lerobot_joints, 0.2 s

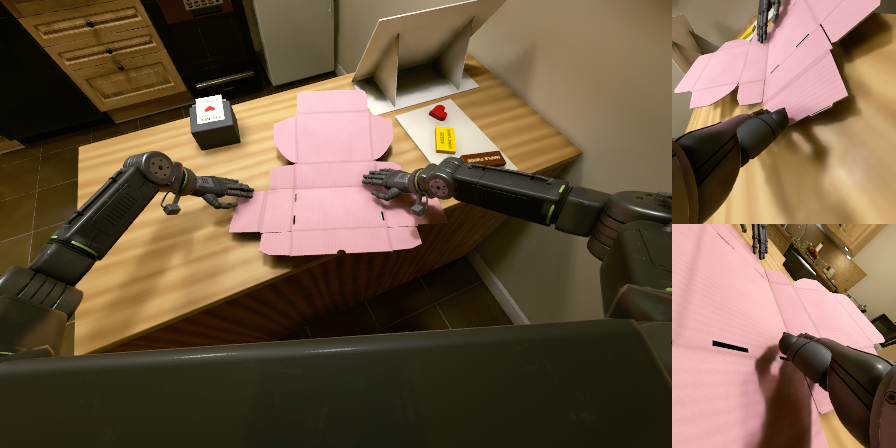R joints 54 49 -87 89 68 -25 -3, 522 -175 838, 4 4 -100, 69 72 6, 39, tips 45 74 63, 22 121 81, 4 130 85, -15 123 80, -32 104 71. L joints 33 45 -42 77 77 -64 -53, 518 278 846, -6 12 -99, -44 89 14, 40, tips 44 -74 63, 22 -120 82, 3 -132 82, -15 -123 81, -33 -104 71. Torso joints 811. Base. Head -4 61. Camera 118 -4 1462, 47 -3 -88, -6 -100 0
{"right_j1.pos": 54.0, "right_j2.pos": 49.3, "right_j3.pos": -87.3, "right_j4.pos": 89.0, "right_j5.pos": 67.7, "right_j6.pos": -25.4, "right_j7.pos": -3.2, "right_grip.pos": 48, "right_thumb_x.pos": 44.5, "right_thumb_y.pos": 73.5, "right_thumb_z.pos": 63.0, "right_index_x.pos": 22.3, "right_index_y.pos": 120.7, "right_index_z.pos": 81.3, "right_middle_x.pos": 4.3, "right_middle_y.pos": 129.6, "right_middle_z.pos": 85.2, "right_ring_x.pos": -15.0, "right_ring_y.pos": 123.3, "right_ring_z.pos": 80.3, "right_little_x.pos": -32.3, "right_little_y.pos": 103.7, "right_little_z.pos": 71.2, "left_j1.pos": 33.0, "left_j2.pos": 44.6, "left_j3.pos": -41.5, "left_j4.pos": 76.8, "left_j5.pos": 76.8, "left_j6.pos": -64.0, "left_j7.pos": -52.9, "left_grip.pos": 49, "left_thumb_x.pos": 44.5, "left_thumb_y.pos": -73.9, "left_thumb_z.pos": 63.0, "left_index_x.pos": 22.3, "left_index_y.pos": -120.4, "left_index_z.pos": 81.5, "left_middle_x.pos": 3.3, "left_middle_y.pos": -131.8, "left_middle_z.pos": 81.7, "left_ring_x.pos": -14.8, "left_ring_y.pos": -122.6, "left_ring_z.pos": 81.2, "left_little_x.pos": -32.7, "left_little_y.pos": -104.3, "left_little_z.pos": 70.7, "t1.pos": 810.7, "forward.pos": 0.0, "left.pos": 0.0, "turn_left.pos": 0.0, "pan.pos": -3.7, "tilt.pos": 61.5}

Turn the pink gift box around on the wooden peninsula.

{"right_j1.pos": 54.1, "right_j2.pos": 49.2, "right_j3.pos": -87.4, "right_j4.pos": 88.9, "right_j5.pos": 67.8, "right_j6.pos": -25.5, "right_j7.pos": -3.2, "right_grip.pos": 48, "right_thumb_x.pos": 45.0, "right_thumb_y.pos": 73.5, "right_thumb_z.pos": 63.0, "right_index_x.pos": 22.4, "right_index_y.pos": 120.7, "right_index_z.pos": 81.3, "right_middle_x.pos": 3.2, "right_middle_y.pos": 129.6, "right_middle_z.pos": 84.7, "right_ring_x.pos": -15.0, "right_ring_y.pos": 122.2, "right_ring_z.pos": 80.4, "right_little_x.pos": -32.4, "right_little_y.pos": 103.8, "right_little_z.pos": 71.0, "left_j1.pos": 33.1, "left_j2.pos": 44.5, "left_j3.pos": -41.6, "left_j4.pos": 76.6, "left_j5.pos": 76.7, "left_j6.pos": -64.0, "left_j7.pos": -52.9, "left_grip.pos": 44, "left_thumb_x.pos": 44.2, "left_thumb_y.pos": -73.8, "left_thumb_z.pos": 62.9, "left_index_x.pos": 22.4, "left_index_y.pos": -117.4, "left_index_z.pos": 85.9, "left_middle_x.pos": 3.3, "left_middle_y.pos": -129.4, "left_middle_z.pos": 85.3, "left_ring_x.pos": -15.0, "left_ring_y.pos": -123.5, "left_ring_z.pos": 80.5, "left_little_x.pos": -32.9, "left_little_y.pos": -104.9, "left_little_z.pos": 69.4, "t1.pos": 810.6, "forward.pos": 0.1, "left.pos": 0.0, "turn_left.pos": 0.0, "pan.pos": -3.6, "tilt.pos": 61.4}
